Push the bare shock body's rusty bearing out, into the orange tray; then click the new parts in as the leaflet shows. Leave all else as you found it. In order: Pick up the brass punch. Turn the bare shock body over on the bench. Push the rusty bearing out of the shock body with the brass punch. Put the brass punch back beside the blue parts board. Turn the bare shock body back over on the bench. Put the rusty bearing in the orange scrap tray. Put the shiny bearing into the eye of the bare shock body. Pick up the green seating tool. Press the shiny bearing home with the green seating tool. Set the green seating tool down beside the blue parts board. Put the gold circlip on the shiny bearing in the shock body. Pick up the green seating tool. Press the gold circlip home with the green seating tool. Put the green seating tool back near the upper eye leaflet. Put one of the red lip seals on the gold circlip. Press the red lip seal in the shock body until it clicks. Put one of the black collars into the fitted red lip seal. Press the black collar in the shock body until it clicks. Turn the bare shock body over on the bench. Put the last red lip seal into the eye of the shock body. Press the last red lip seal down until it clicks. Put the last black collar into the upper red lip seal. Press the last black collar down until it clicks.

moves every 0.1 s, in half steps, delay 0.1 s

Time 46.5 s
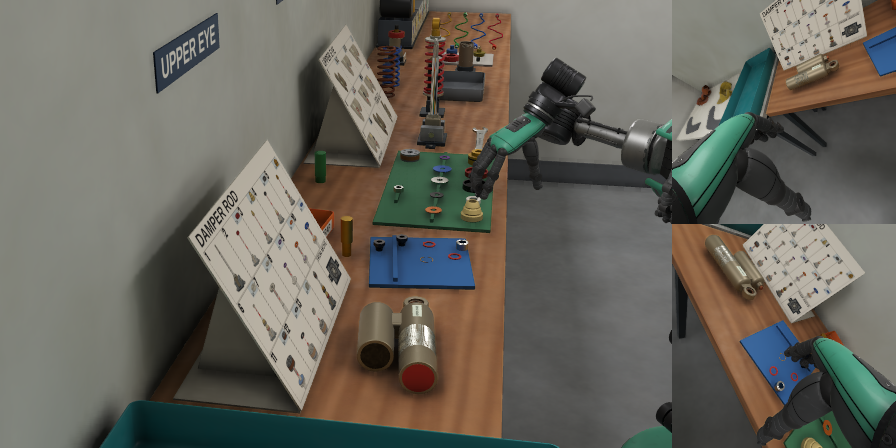C523 R579658647501600500407501464096t515488623i521606624m504606625r487607622l472604602e617649729 L631632565500600500593500536096t515512623i521394624m504394625r487393622l472396602e703625516

hold
R502492500 L502492502e492502499
R504476501e497498492 L504476501500500502500e482498498
R504456501498500502500e498488488 L506458503498500502500e478488501
R504444501e500480484 L506444503498500502500e478476505
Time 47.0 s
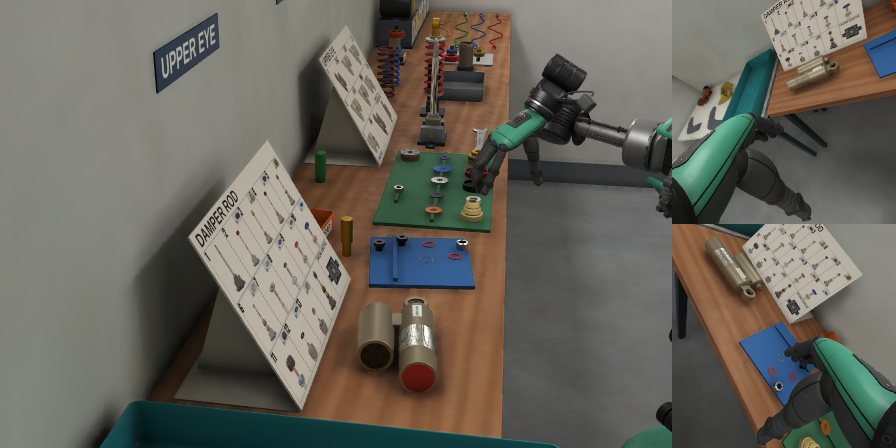C523 R579653647500600500407500464096t515488623i521606624m504606625r487607622l472604602e616648728 L631627565499600500593501536096t515512623i521394624m504394625r487393622l472396602e700624516

R504442503e502470484 L506442501e479472509
R502448502e504468485 L502446500e487470508
R500458500e507468491 L500458500e493472507
R498466498e509470493 L498464500e497472506
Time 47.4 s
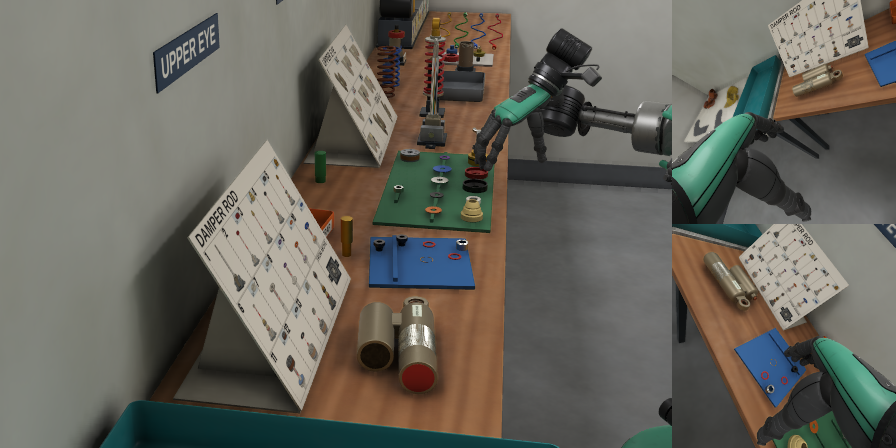C523 R580643647500600500407500464096t515488623i521606624m504606625r487607622l472604602e617643726 L632617565498600500593502536096t515512623i521394624m504394625r487393622l472396602e697620517

R500464498e509468493 L498462500e497472506
R500464500e509468493 L498462500e497472506
R500464500e509472491 L498466500e495476507
R498466500e508474487 L498466498e493478509
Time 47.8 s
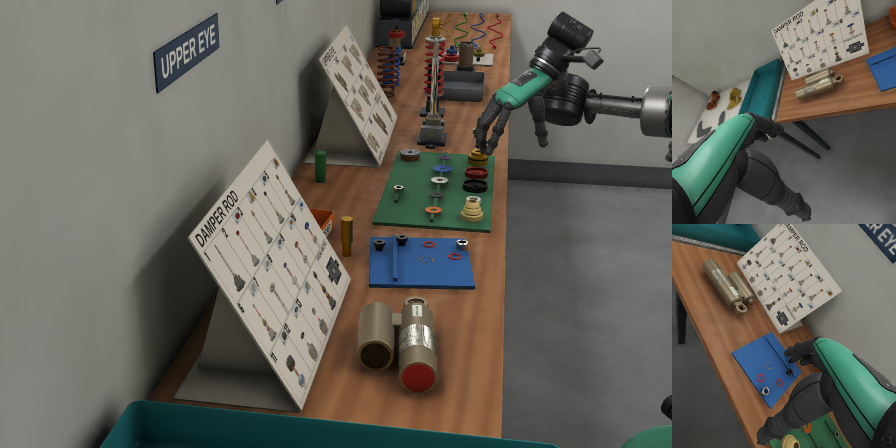C523 R580635647500600500407500464096t515488623i521606624m504606625r487607622l472604602e619636724 L632609565499600500593501536096t515512623i521394624m504394625r487393622l472396602e696613519

R496472499e511478489 L496470497e493482509
R498488498502500498500e509490489 L496486499500500498500e489496507
R498500498e503502490 L496498499e489508505
Re499508494
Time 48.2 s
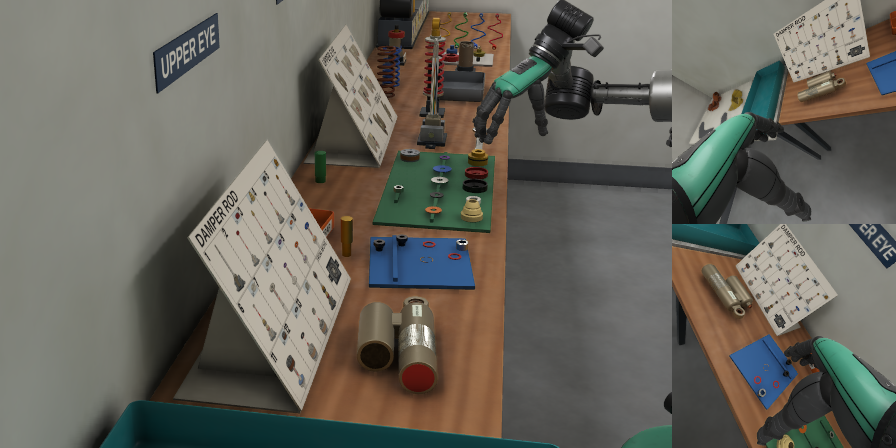C523 R579631647501600500407501464096t515488623i521606624m504606625r487607622l472604602e621633721 L631606565499600500593501536096t515512623i521394624m504394625r487393622l472396602e694611521

hold
hold
hold
hold
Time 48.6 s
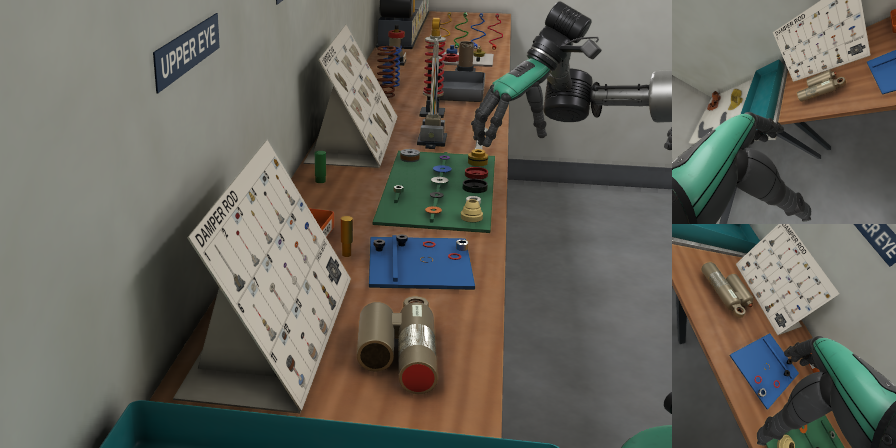C523 R579632647501600500407501464096t515488623i521606624m504606625r487607622l472604602e620634721 L631606565500600500593500536096t515512623i521394624m504394625r487393622l472396602e694611521

B503499500
B510497499
B517494499
B524492498
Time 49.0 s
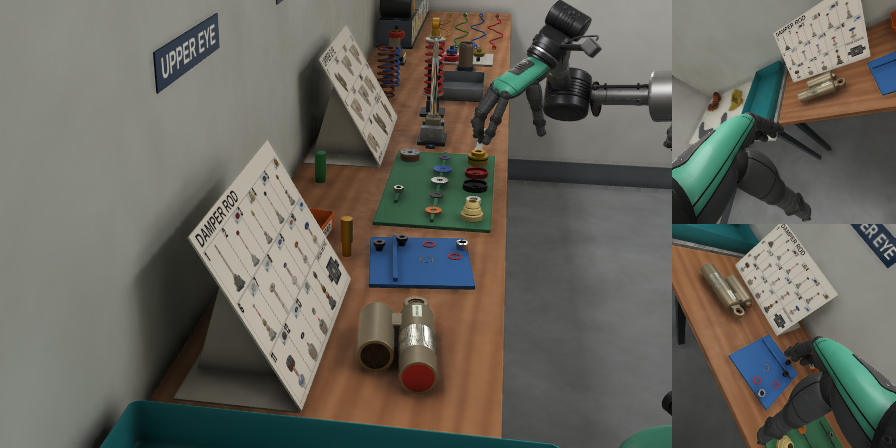C523 R576631647500600500407500464096t515488623i521606624m504606625r487607622l472604602e617634721 L628605565499600500593501536096t515512623i521394624m504394625r487393622l472396602e690611521

B530490498
B535489497
L498500500 B537488497
B538488497
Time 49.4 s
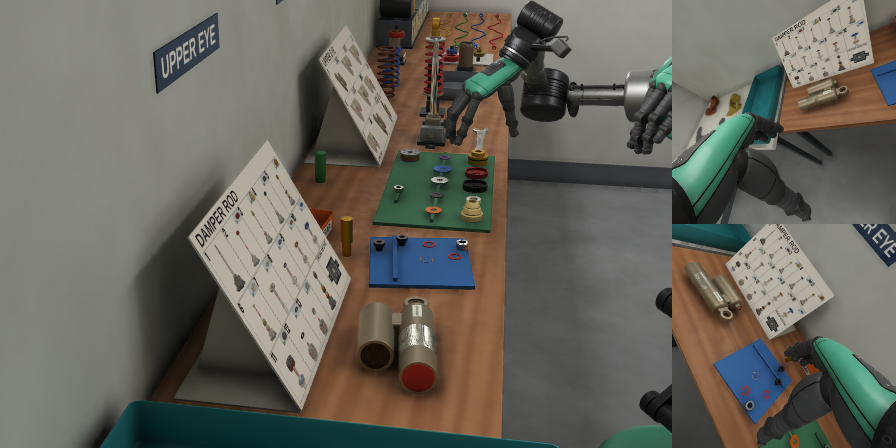C523 R562632647501600500407501465096t515488623i521606624m504606625r487607622l472604602e604634721 L613606565499600500594501535096t515512623i521394624m504394625r487393622l472396602e676611520

B539488497
B538488497
B536488498
B531489498
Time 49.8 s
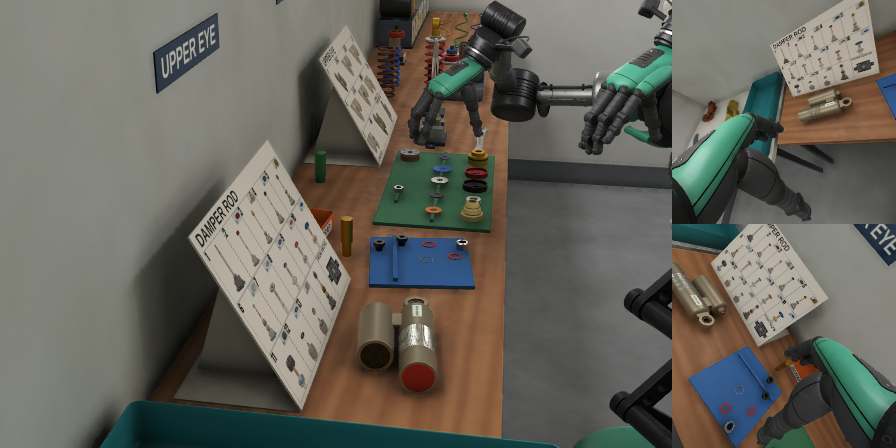C523 R545632647501600501406501465096t515488623i521606624m504606625r487607622l472604602e588634721 L596606565500600500594500535096t515512623i521394624m504394625r487393622l472396602e659611520

B526491498
B520494498
B513496499
hold
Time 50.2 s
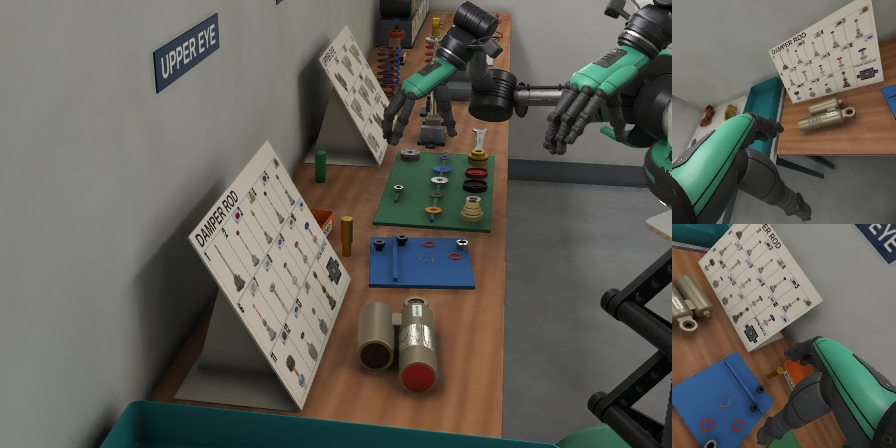C523 R537632648501600500406501466096t515488623i521606624m504606625r487607622l472604602e581634721 L587606565500600500594500534096t515512623i521394624m504394625r487393622l472396602e650611520

hold
hold
hold
hold
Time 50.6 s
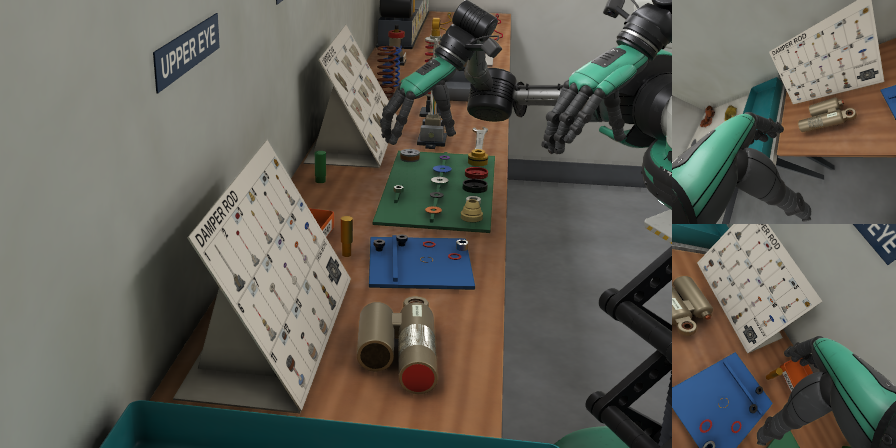C523 R537631648501600500406501466096t515488623i521606624m504606625r487607622l472604602e579634721 L587606565499600500594501534096t515512623i521394624m504394625r487393622l472396602e649611520

hold
B503499500
B509495499
B518491498
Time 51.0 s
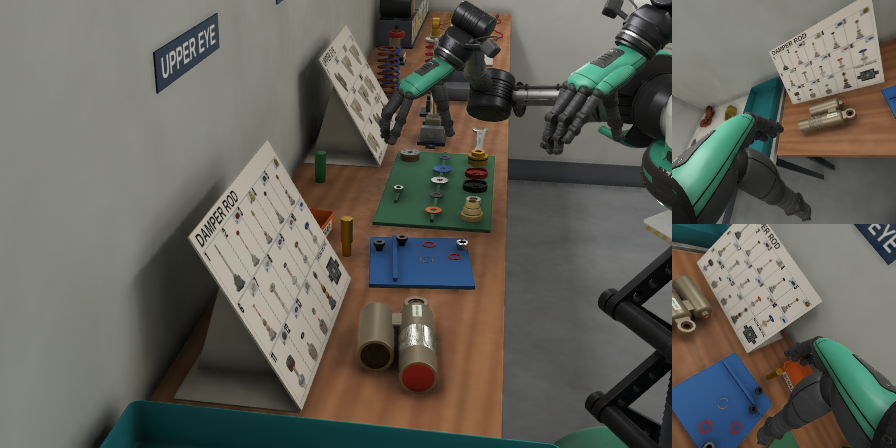C523 R536632648501600500406501466096t515488623i521606624m504606625r487607622l472604602e579634721 L586606565499600500594501534096t515512623i521394624m504394625r487393622l472396602e648611519

B524488498
B525488498
B519490499
B510495499
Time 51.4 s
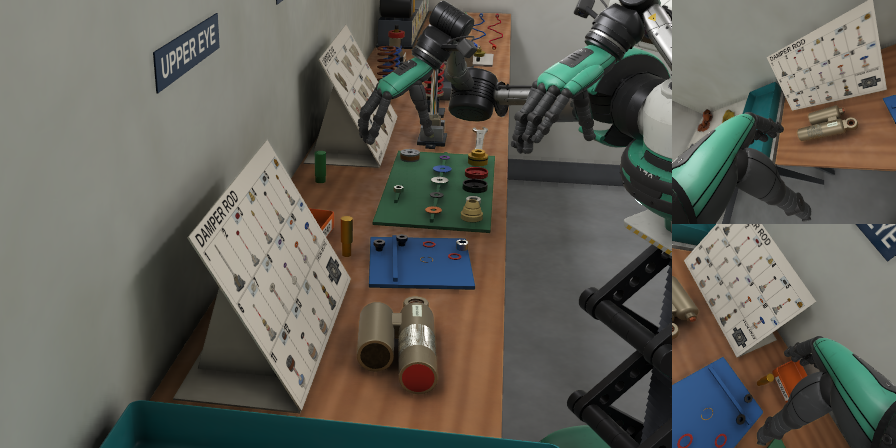C523 R525632650501600500406501466096t515488623i521606624m504606625r487607622l472604602e570634723 L574606567500600500594500534096t515512623i521394624m504394625r487393622l472396602e639611521

hold
hold
hold
hold
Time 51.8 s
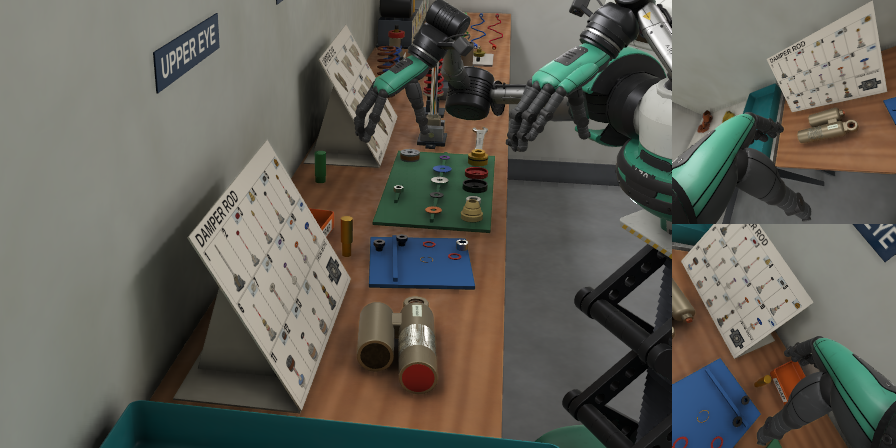C523 R525631650500600500406501466096t515488623i521606624m504606625r487607622l472604602e568634723 L575605567499600500594501534096t515512623i521394624m504394625r487393622l472396602e636611521

hold
hold
hold
hold
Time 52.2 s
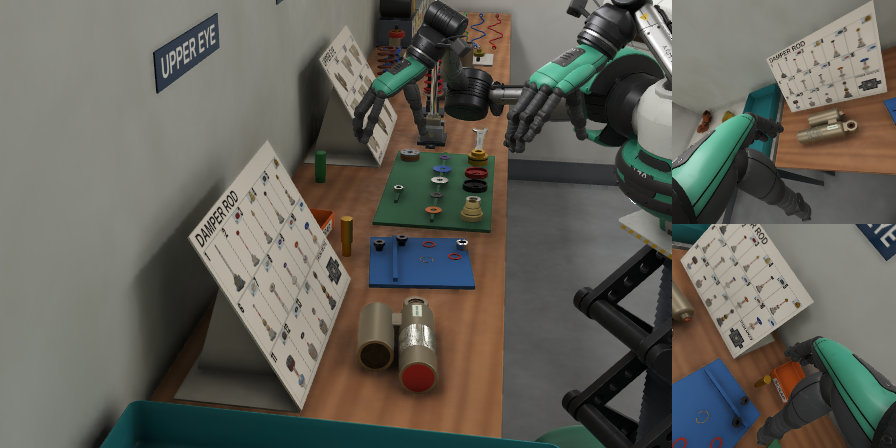C523 R524632650501600500406501466096t515488623i521606624m504606625r487607622l472604602e568634723 L574606567500600500594501534096t515512623i521394624m504394625r487393622l472396602e636611521

hold
hold
hold
Li501500500r500508501l500501501
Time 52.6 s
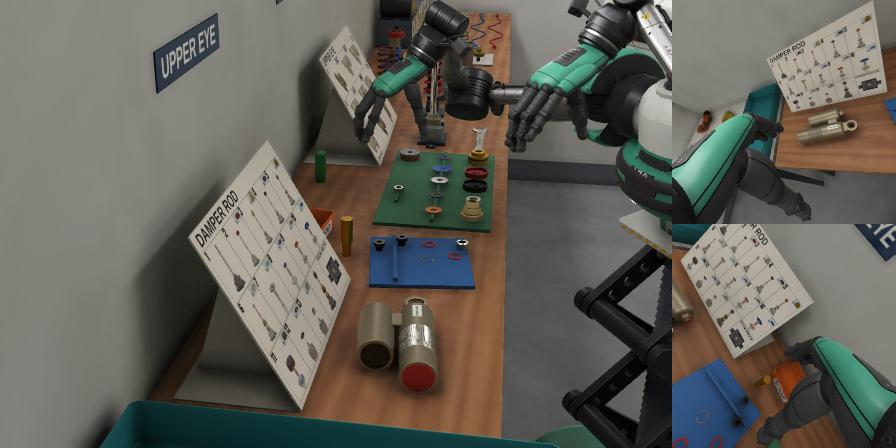C523 R524632650501600500406501466096t515488623i521606624m504606625r487607622l472604602e568634723 L574606567500600500594501534096t515512623i521394624m504394625r487393622l472396602e636611521

Li502500500m501500500r500538496l502520507
Li502500500m502500500r502563471l505552498
Lr502553450l507562471
Lr502526452l505541452
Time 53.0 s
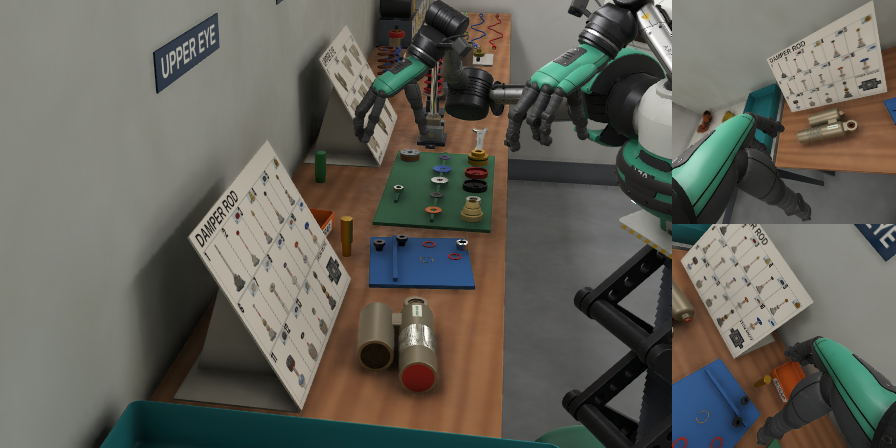C523 R524632650501600500406501466096t515488623i521606624m504606625r487607622l472604602e568634723 L574606567499600500594501534096t515512623i523394624m506394625r489456594l477449599e636611521

Lr501504473
Ll500499483
hold
Rm500499500 Lr500500499l501500498
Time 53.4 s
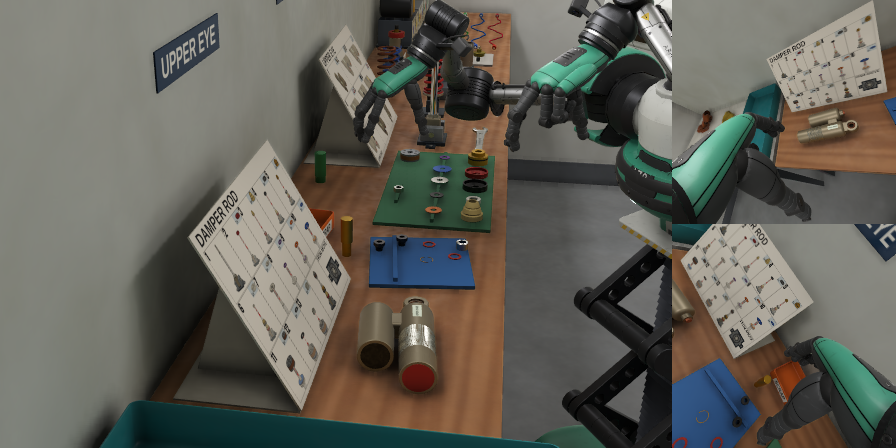C523 R524632650501600500406501466096t515488623i521606624m504606625r487607622l472604602e568634723 L574606567499600500594501534096t515512623i523394624m506394625r490460567l478461561e636611521

Ri498500500m500485500r500492501l500499501
Ri496500500m500453485r500462496l502480507 Ll500500499
Ri495500500m501445465r502437471l505448498
Rm502459453r502447450l507438471
Ri498500500m502483465r502475452l505459452
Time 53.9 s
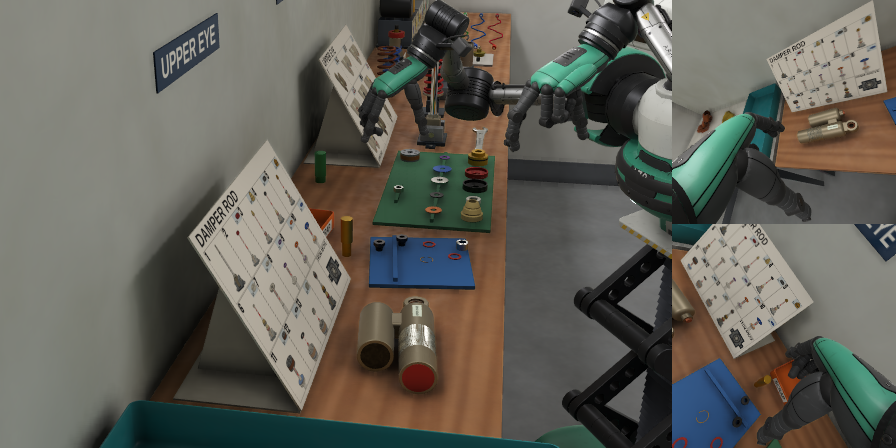C523 R524632650501600500406501466076t515488623i517605624m505553601r488552605l475565607e568634723 L574606567499600500594501534096t515512623i523394624m506394625r490460566l478461560e636611521

Rr501496473l502487464
Rm501499495l500500483
hold
R498502500t500505501i500495501m500500499r500500499l500501497 L498504496502500500500t500495501i501509501m500506500
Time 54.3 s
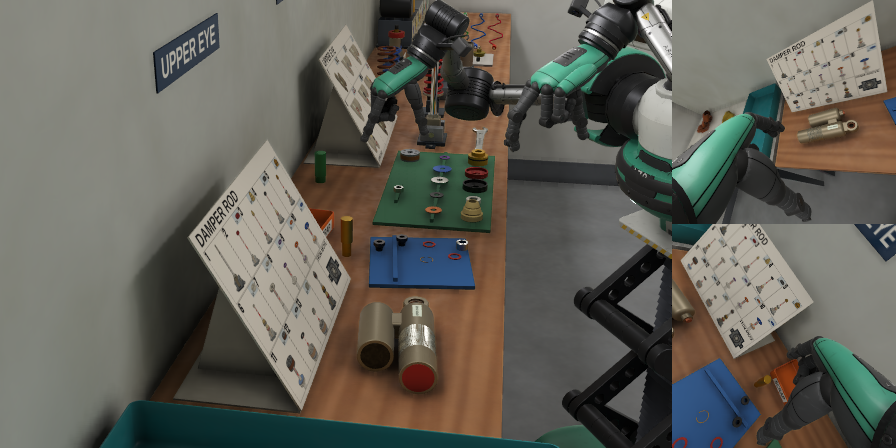C523 R524632650501600500406501466072t515488623i515605624m506544575r490540567l478538562e568634723 L574606567499600500594501534096t515512623i523394624m506394625r490460566l478461560e636611521

R496506501500498500500t500511501i500489501 L491516491506502501500t500489501i501514501m500511500e519506490
R492514501500496500500t500512501i500488501 L478536483512506500500t500489501i500508501m500512500
R486524502500494500500t500513500i500487500 L464556472518510502500t500494500i500504500m500505500
R480532503500492500500t500512500i500487500 L451574462525512503500t500498500i499500500
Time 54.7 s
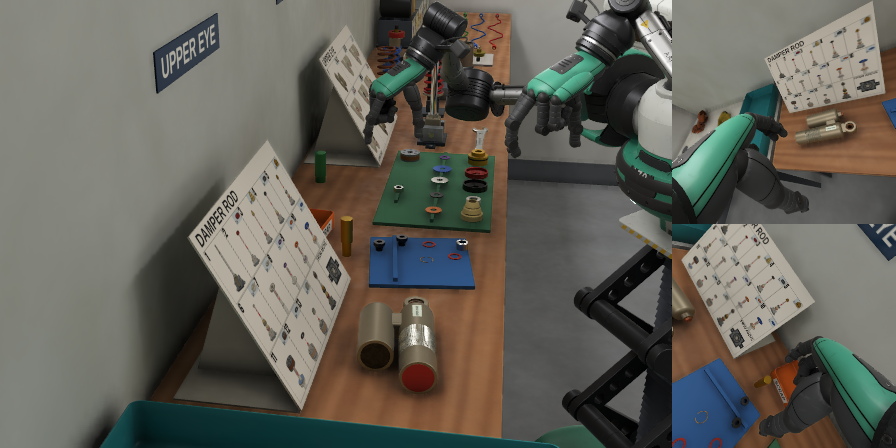C523 R524633650501600500406501465056t515498624i516595625m506544574r490540566l478539560e568634724 L572609565499600504595500532083t515503624i524406626m506404625r490460566l478461560e639613519

R476540505500488500500t500513500i500487500 L442588455529514504500t500489501i500506500m500504500r500500499l501500499
R476542505500488502500t500513500i500487500 L438594454531514504500t500497500i500501500m500502500r500499500l501500500
R476542505500488502500t500512500i500488500 L438596454531514506500t500492500i500503500m500504500r500500499l500500499
R474542505500488500500t500510500i500495500 L438594454533514506500t500503500i500499500m500501500r500500501l500500501
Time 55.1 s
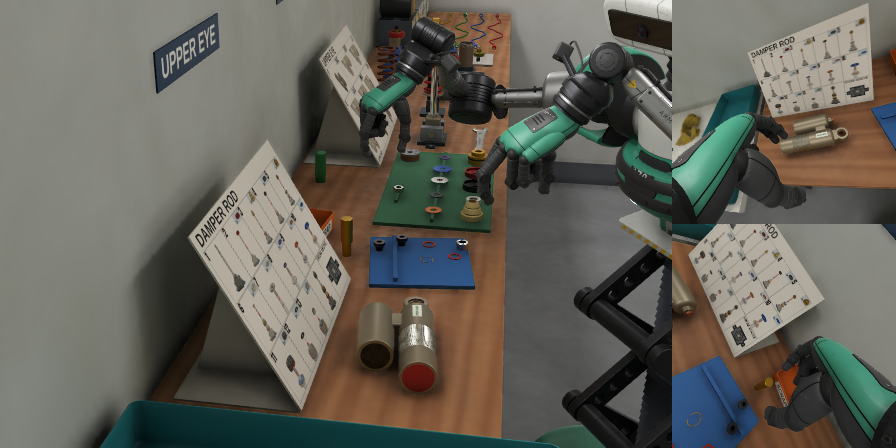C523 R519642651500600501409501458030t515515624i516576625m506544574r490540566l478539560e571638727 L559628557499597525598496521072t515495625i524409626m506408625r490460566l479461559e648628515

R474542505498488500500t500502500i500496500 L435596452533516506500t500503500
R476542503498488500500t500502500 L435596452533516504500e501542506
R474542503500490500500t500502499i500496499 L435596452531514506500
R474542505500490500500t501515497i501485497m500500498r500500497l501500498 L435596452531514506500l500500499
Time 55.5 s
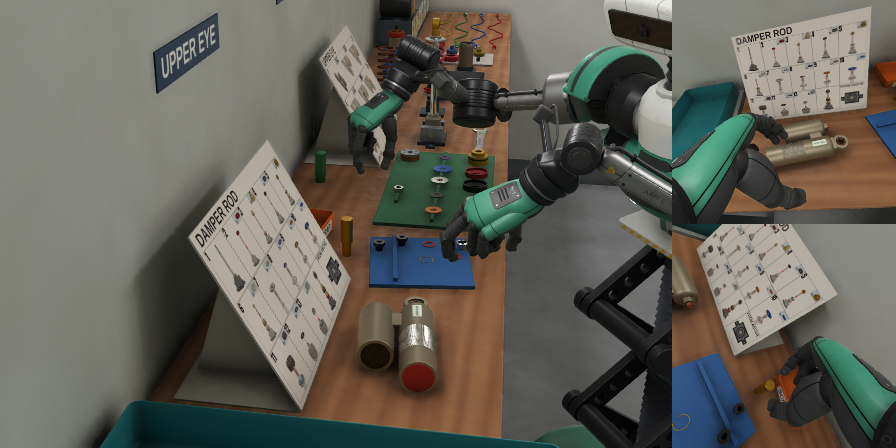C523 R514649652500600500413500451022t515521624i516571625m506544574r490540566l478539560e572641729 L548645549499590543599495511073t515497625i524409626m506409625r490460567l479461560e649636516

R476544505500488502500t500502500i500498500m499500500r500500499l501500500 L433598452531514506500
R476544505500488502500t501511498i501491498m500500498r500500498l501500498 L434592454531514504500
R474542505500488500500t499494502i499508502m500500501r500500501l500500501 L438584457527512505500
R474542503500488500500 L452570468523510503500
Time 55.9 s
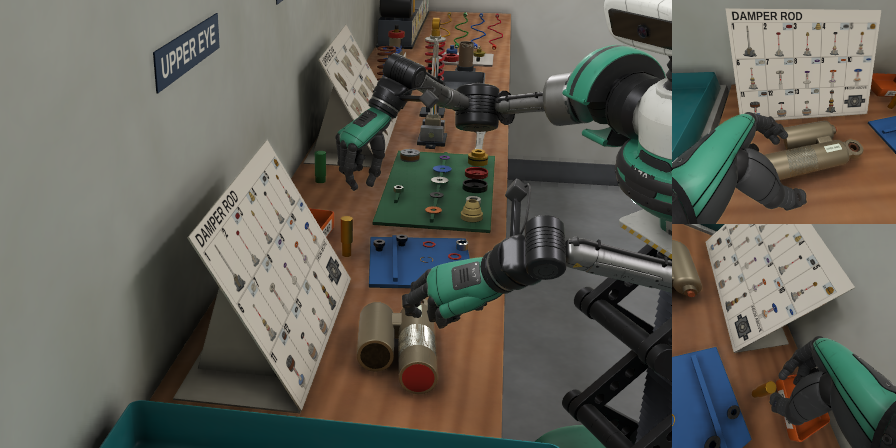C523 R508659653500600500418500443007t516531623i516562624m506544573r490540565l479539559e574644729 L534666538502577564600498499074t515497625i524409626m506409625r490460567l478461559e636646524

R476542503500488500500t499492501 L467548478515508504500
R482542504500490500500r500500501 L480526488508504503500
R486540504498494500500
R492532501498496502500
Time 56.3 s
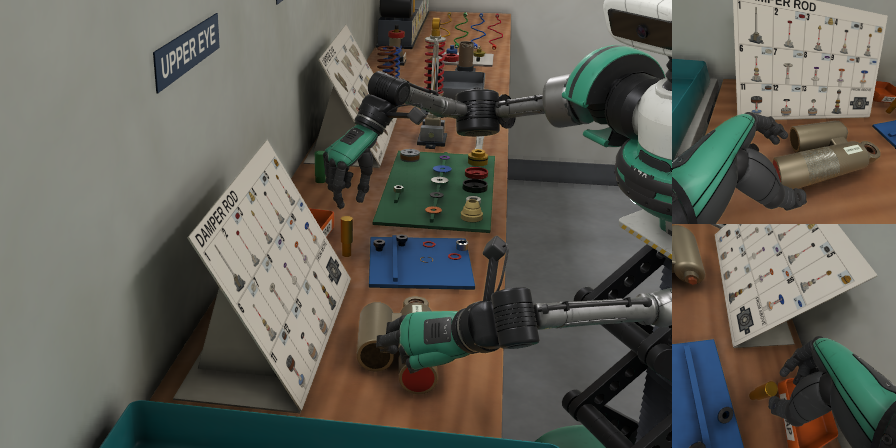C523 R504667653501600500422501437019t515523624i515570626m506544574r490540566l479539560e574647729 L528675535504570571600500494074t515497625i524409626m506409625r490460567l478461559e627647529

R496524501
R498514500
hold
hold
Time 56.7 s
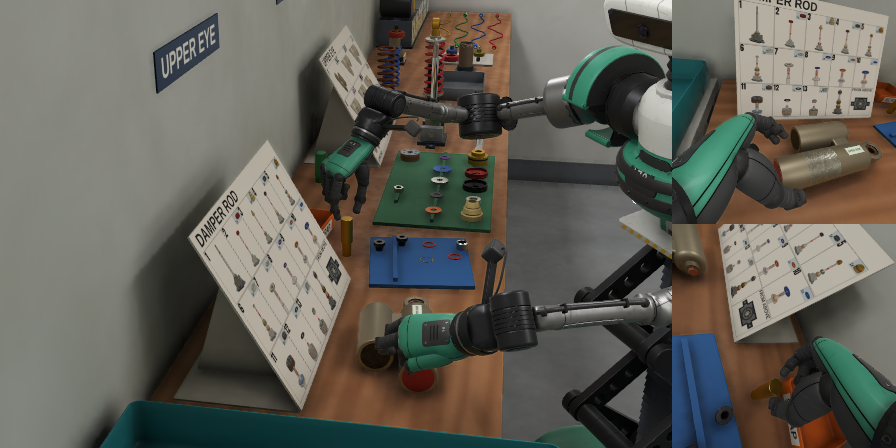C523 R503672653500600500423500436019t515523624i515570626m506544574r490540566l479539560e575648729 L528675535504571571600500494074t515497625i524409626m506409625r490460567l478461559e628647529

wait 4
R502498500
hold
hold
R500498502
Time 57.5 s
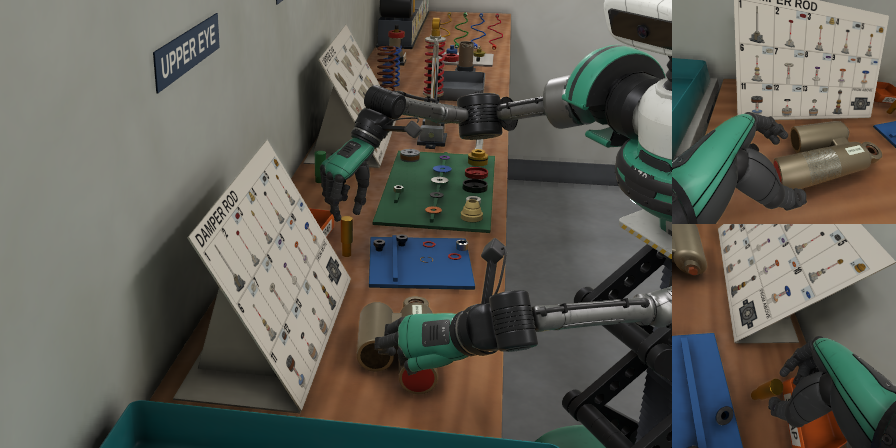C523 R503672653500600500423500436019t515523624i515570626m506544574r490540566l479539560e575648729 L528675535504571571600500494074t515497625i524409626m506409625r490460567l478461559e628647529

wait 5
R500506498 L500502502
R499514496 L499506504
R499526496502498498500 L497514510500502500500
R498534498 L498520514t500499500i500501500m500503500
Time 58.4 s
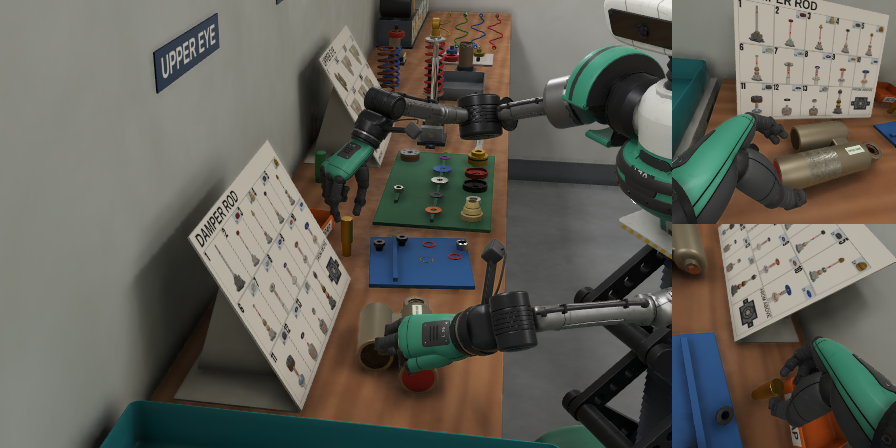C523 R503673653500600500423500436019t515523624i515570626m506544574r490540566l479539560e575648729 L528676535504571571600500494074t515497625i524409626m506409625r490460567l478461559e628647529

R498538500 L498526516t500497500m500502500r500500499
R500534500 L498528514t501483500i500508500m500509499r500500497l501499498
R502522502e505500505 L498530514t500498500i500502500m500501500r500500499l501500500
R502512502 L500532514t500488499i500507500m500507499r500500499l500500499
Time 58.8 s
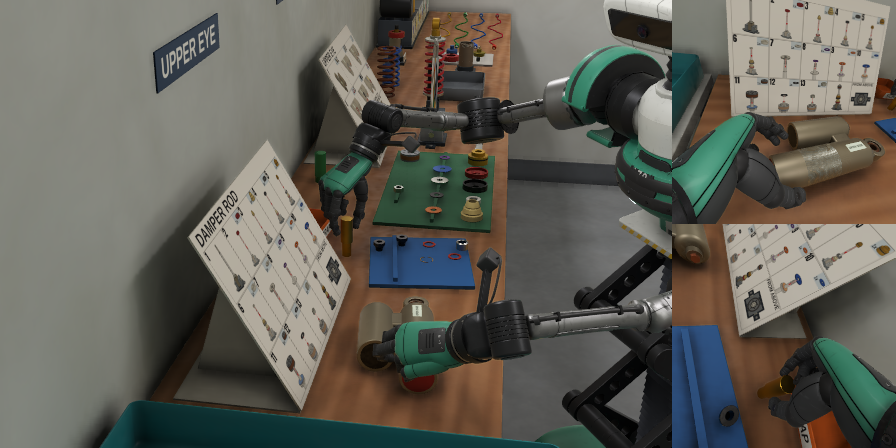C523 R502681653501600500424501436019t515523624i515570626m506544574r490540566l479539560e576650729 L527682538505571571600500493060t516489625i524414626m506415625r490460565l479461558e627650531

L502528514t499507500i500498500m501497501r500500501l500500501
R500506500m500500501 L502524512r500500501l500500501
Rm500500502 L499518508t499509500
L499512504t500504500m500498500
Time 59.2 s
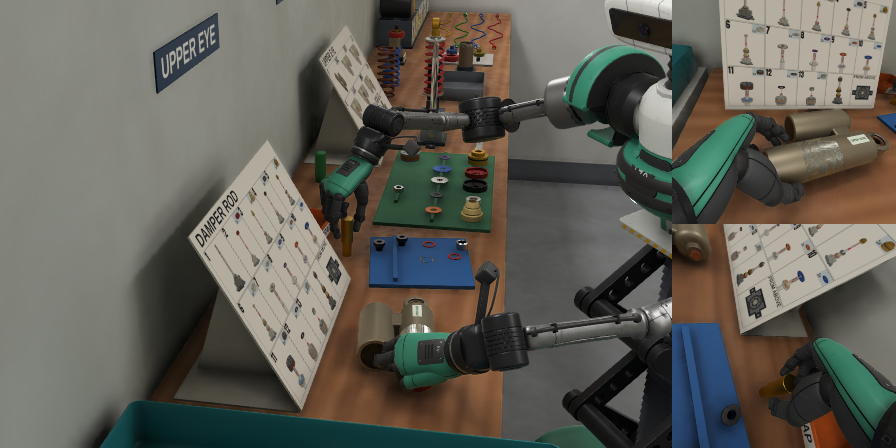C523 R502681653500600500424500436019t515523624i515570626m506544573r490540566l479539560e576650729 L527687541505571570600500493065t515493625i524413626m507413626r490460566l479461559e628652532

L500506502t500501500
Rm500500503
Rt500502500i499496499m500500502 Li500501500m500503500
Rt500508501i500490500 Lt500498500i500503500m500505500
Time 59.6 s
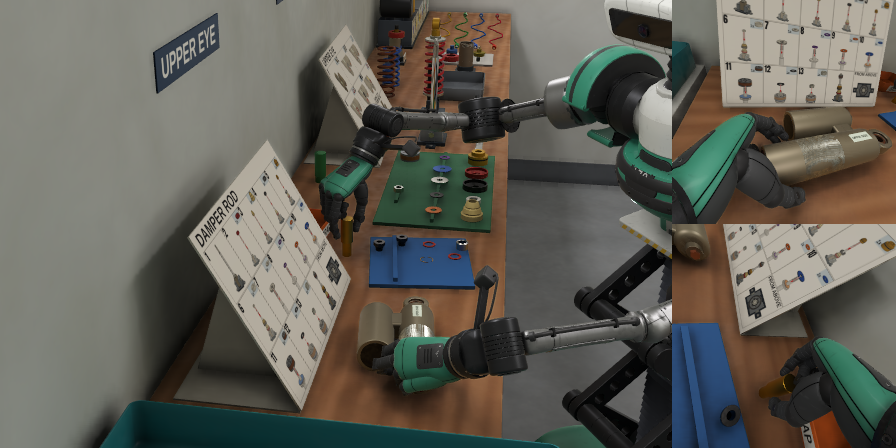C523 R502681653500600500424500436019t515523624i515570626m506543573r490540566l479539560e576650729 L527688541505571571600500493068t515495625i524412626m507412626r490460566l479461559e628653532

Rt500511500i500492500 Lm500505500
Rt500510500m500500501 Li500504500m500505500
Rt501504499i501496499 Lt500498500i500504500m500505500
Rt501509497i502490497m500500499r500500498l500500498 Lt500498500i500504500m500506500
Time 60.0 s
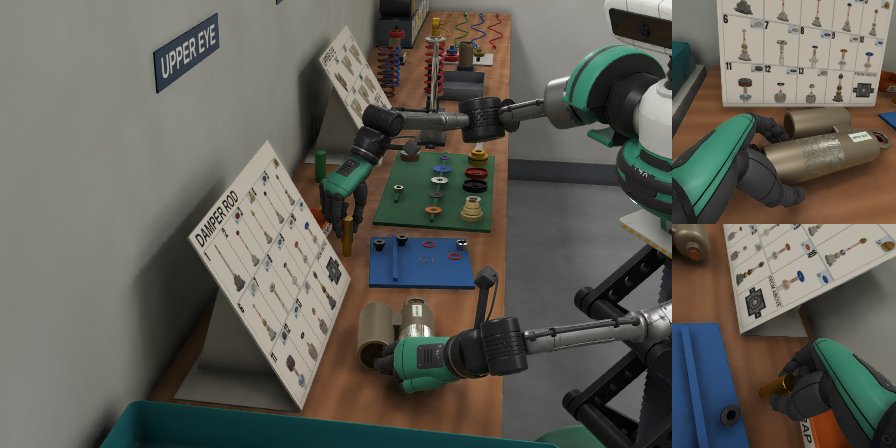C523 R502681653500600500424500436010t515528625i515563626m506544573r490540566l479539560e576650729 L527688541505571571600500494063t515494625i524415626m507417626r490460566l479461559e628653532

Rt502516494i503483494m500500497r500500497l501500497 Lt500498500i500504500m500506500
Rt502518494i503483494m500500497r500500497 Lt500498500i500505500m500501500
Rt501519494i502483494m500500497r500500497l501501497 Lt500497499i500505499m500500499
Rt501518495m500500497r500500497 Li500501499
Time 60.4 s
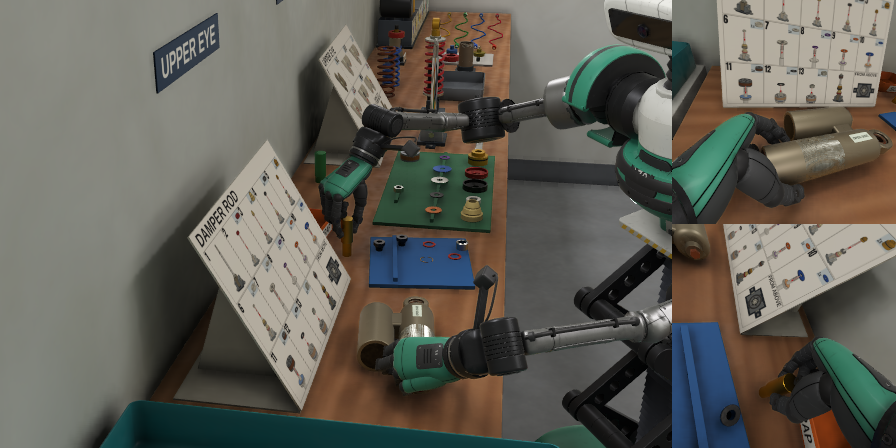C523 R502681653500600500423501436009t515529624i516562625m507544570r490540563l479539557e576650729 L527688541505571571600500494055t515491625i524421626m507421626r490460566l479461559e628653532

Rm500500497r500500497l500500498 Lt500501500m500501500
Ri503483494m500500497r500500497l500500498 Lt501485499i499508499m500509498r500500499l500500499
Lt502469495i499517498m499516496r500500497l500500497
Rm500500497r500501497l500501498 Lt504457488i498522495m499521493l501500497
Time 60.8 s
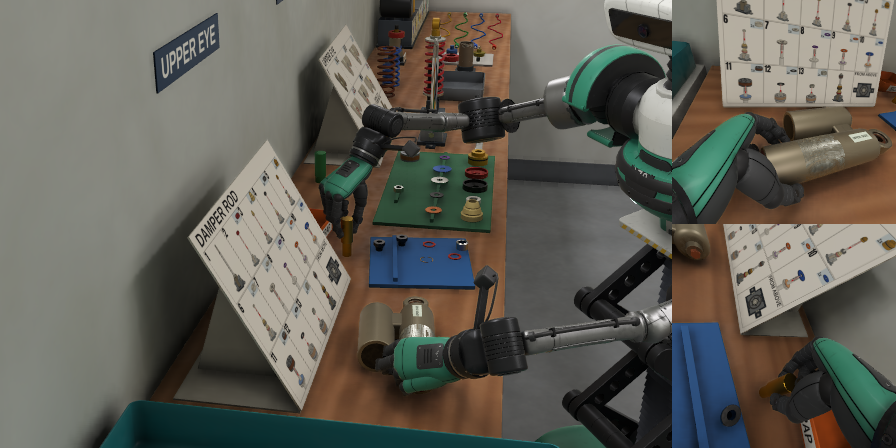C523 R502681653500600500423500436009t515529624i515561625m507544566r490540560l479540554e576650729 L527688541505571570600500494052t515489624i523422625m507423625r490460566l479461559e628653532

Lr500500497
Lt504456487i498524495m499522493r500500497l501499498
Rm500501498r500501499l500501498 Lt504457487l501499498
Lr500500497l500500498
Lr500500497l500500498
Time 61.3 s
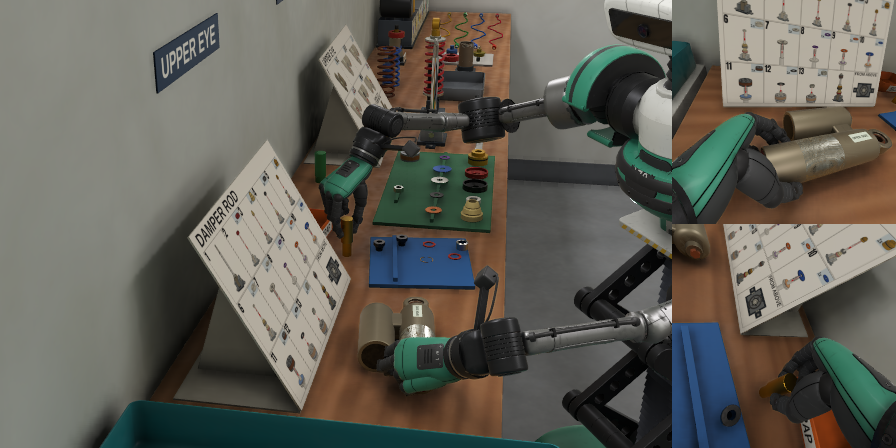C523 R502681653500600500423500436009t515529624i515562625m507545563r490541557l478541552e576650729 L527688541505571571600500494049t514488624i524423625m505424625r490460561l479460555e628653532

Rt502518495r499501499
L502500502502498500500r500499498l500499498
L508500503504494499500
L517500506506488499500
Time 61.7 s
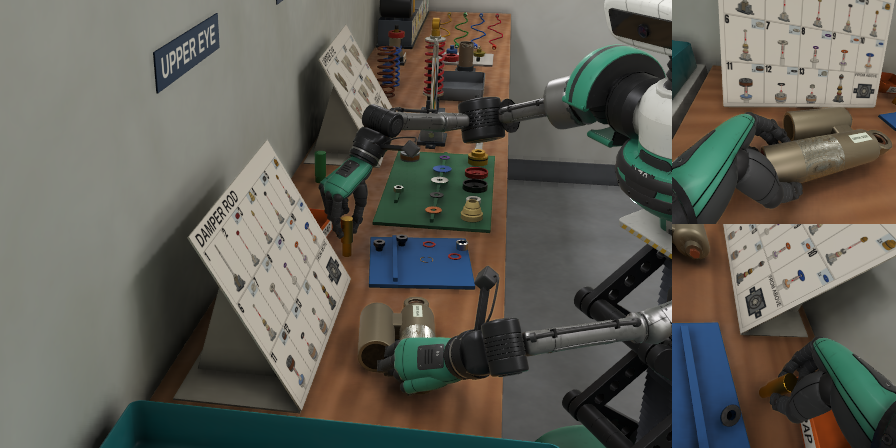C523 R502681653500600500423500436010t515529624i515561625m507545562r490542556l478542551e576650729 L528688541503570572600500495049t514488624i524423626m505424625r490459558l479459552e630654531

L528502511510480501500i498524494r499499498l500499499e570524467
L538502513514470502500
L546504516518464502500
L549504518520462501500m500522492r500498499
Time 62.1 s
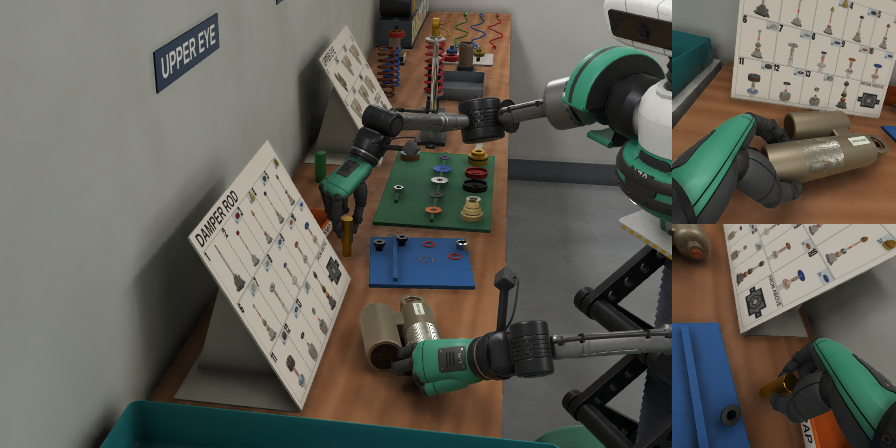C523 R502681653500600500423501436010t515529624i515562625m507545562r490542556l478542551e576650729 L533688543491565576599501511049t514487624i524423626m505424625r490459556l478459551e641657526

L549504522519460504500
L549504522514458502500
L551504524510456503500
L547504522508458501500
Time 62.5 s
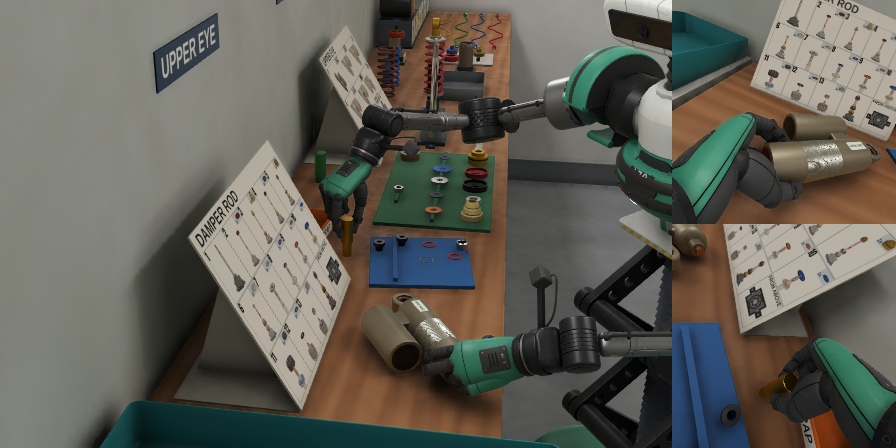C523 R502681653500600500423500436009t515529624i516562625m507545562r490542556l478542551e576650729 L542688547466556575591500542049t514487624i524423626m506424625r490457556l478458551e666655519

L541504521506466501500e559466484
L535504520504472501500e546496500
L533502522504472503500e549532518
L535502522507470507500e557562537
